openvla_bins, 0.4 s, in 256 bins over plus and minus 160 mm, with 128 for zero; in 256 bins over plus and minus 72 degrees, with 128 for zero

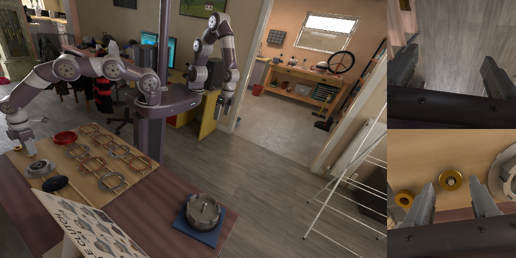R -759 94 827, -15 85 51, 82 39 -42, 52. L 155 -76 1004, -15 85 51, 65 -31 70, 94. Base. Camera 665, 15 -85 -51

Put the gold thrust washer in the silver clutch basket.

125 141 136 128 128 128 140 128 128 128 128 128 128 255 128 128 128
